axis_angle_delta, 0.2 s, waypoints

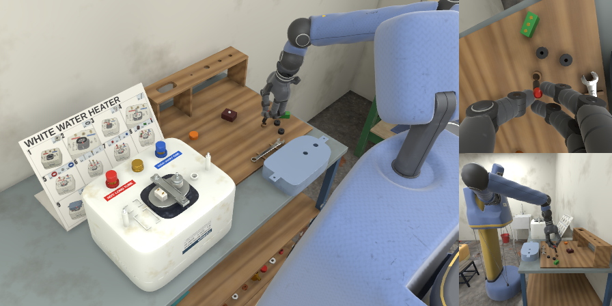R 711 -477 104, 24 0 -97, -93 29 -23, 0, tips 0 -12 176, 15 15 179, -15 4 176. Base. Camera -84 528 1113, 50 -52 -70, -67 -74 7

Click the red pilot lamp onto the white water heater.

position: -4.3 6.3 5.1; rotation: -0.80 0.60 0.02 0.1; thumb: 0.0 0.8 -0.3; index: 0.0 -1.1 -0.4; middle: 0.0 0.0 0.0
base: 0.0 -0.1 0.0
